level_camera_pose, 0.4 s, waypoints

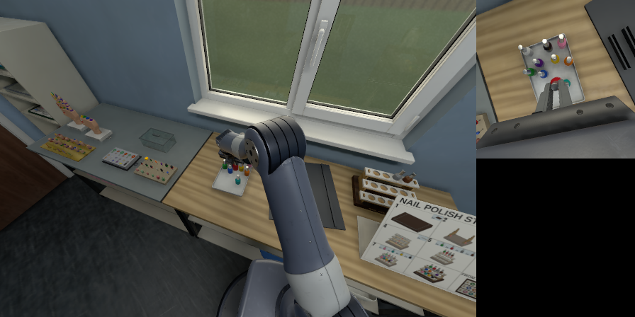R -14 652 552, 12 94 33, 94 0 -35, 14. Base. Camera 810, 0 75 66, 100 0 0
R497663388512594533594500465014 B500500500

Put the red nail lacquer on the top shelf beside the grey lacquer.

R535659385513594533593500464009
